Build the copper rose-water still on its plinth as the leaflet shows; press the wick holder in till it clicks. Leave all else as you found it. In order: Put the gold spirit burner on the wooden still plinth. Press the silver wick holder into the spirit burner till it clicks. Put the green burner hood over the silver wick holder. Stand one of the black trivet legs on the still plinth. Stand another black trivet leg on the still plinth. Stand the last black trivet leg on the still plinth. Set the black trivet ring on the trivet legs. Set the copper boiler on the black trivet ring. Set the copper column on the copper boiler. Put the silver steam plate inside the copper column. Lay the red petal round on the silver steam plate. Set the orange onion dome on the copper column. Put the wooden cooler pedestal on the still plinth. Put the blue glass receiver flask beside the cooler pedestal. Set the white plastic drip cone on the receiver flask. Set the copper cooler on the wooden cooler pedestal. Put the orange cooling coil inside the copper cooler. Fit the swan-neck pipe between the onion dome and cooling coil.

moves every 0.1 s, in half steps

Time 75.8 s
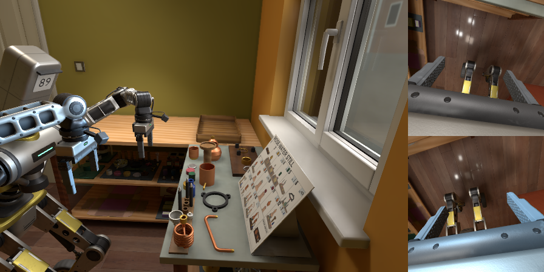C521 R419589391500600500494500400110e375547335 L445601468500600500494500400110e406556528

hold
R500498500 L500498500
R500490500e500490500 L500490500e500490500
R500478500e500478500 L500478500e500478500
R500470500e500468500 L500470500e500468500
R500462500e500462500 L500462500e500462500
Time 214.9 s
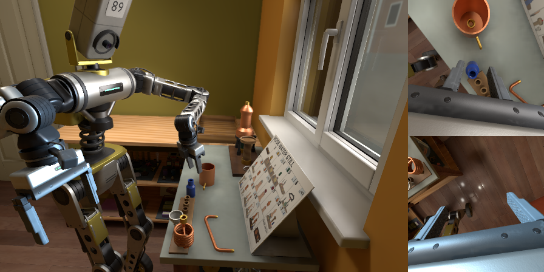C521 R439580341518598493466500406110e359544339 L496616454519597517567500426044e499553517

L470544473501502498500
L486528486501502498500
hold
hold
hold
hold
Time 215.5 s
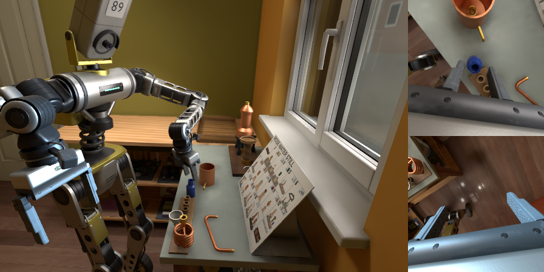C521 R439580341519598493466500406110e359544339 L493621452520596518566500425044e498557511

L500518500
L500534500
L499536502
L500526500
L500516500
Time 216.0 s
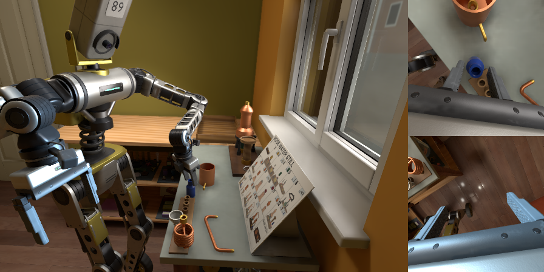C521 R439580341519598493466500406110e359544339 L493628452520596518566500425044e497561511

hold
hold
L500498500499500502473
hold
L500500500500500500500
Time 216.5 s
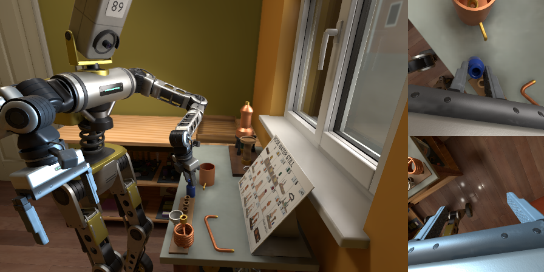C521 R439580341519598493466500406110e359544339 L493628452519597517566500425023e497561512

hold
hold
L500500500500500500492
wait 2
L503478503500498500500
L510454503500494500500e511472506
L531440510500490500500
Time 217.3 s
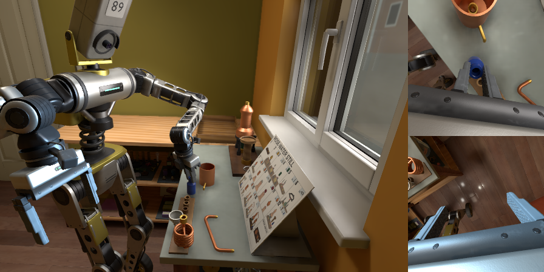C521 R439580341519598493466500406110e359544339 L494624452519597517568500426022e498558512

L556440517500488500500
L575456525500484500500
L588474528500484500500
L594488531500484500500
L594498536500484500500
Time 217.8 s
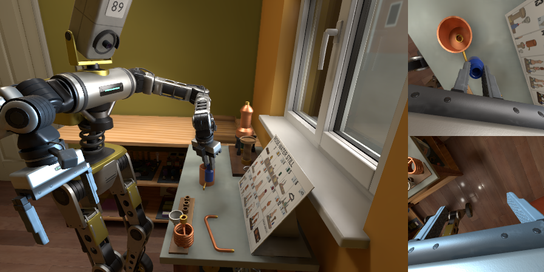C521 R439580341519598493466500406110e359544339 L514613459516597520577500437022e499551519

L592500542501484498500
L588500547501484498500e501486514
L585498551498484499500e500486518
L581500559498484499500e499490520
L575500567500484500500
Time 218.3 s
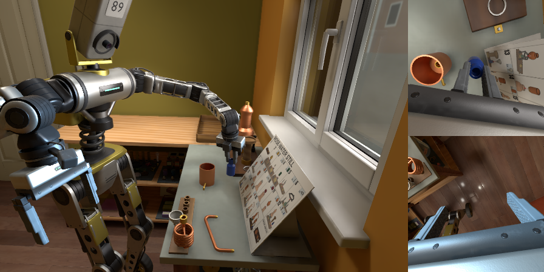C521 R439580341519598493466500406110e359544339 L538613473513597522586500449022e499548524

L571500571501484498500
L567500573501484498500
L564504576500484500500
L560508575500484500500
L553516567501486498500
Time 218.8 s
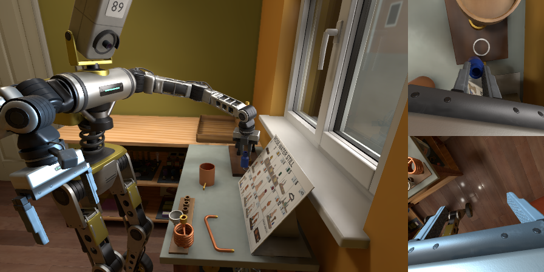C521 R439580341519598493466500406110e359544339 L556614493509597524593501464022e498548528

L536526545501490498500
L519530524
L508520509
hold
hold
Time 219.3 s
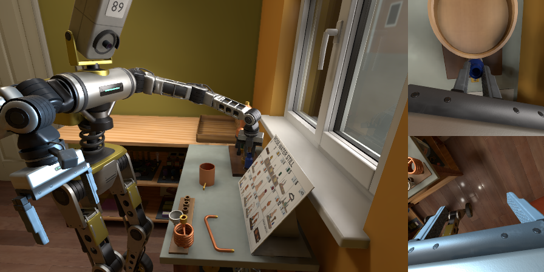C521 R439580341519598493466500406110e359544339 L562620500508597525595500468022e498551526

hold
L500504500
L498508499497500500500
L498512499
L500514500e502498494
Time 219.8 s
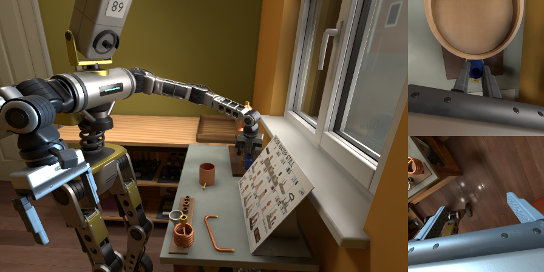C521 R439580341519598493466500406110e359544339 L561622500508597523595500468022e498551526

L501514498
L501512498
hold
hold
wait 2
L500502500500500500521
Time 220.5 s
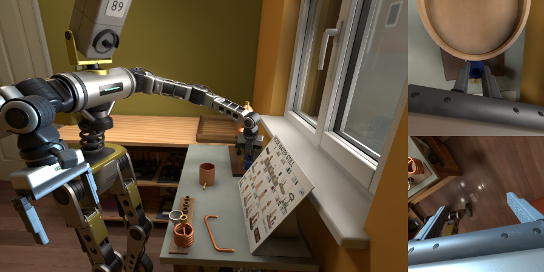C521 R439580341519598493466500406110e359544339 L561623500508597524595500468022e498551525

hold
hold
hold
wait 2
L494474492
L484450479
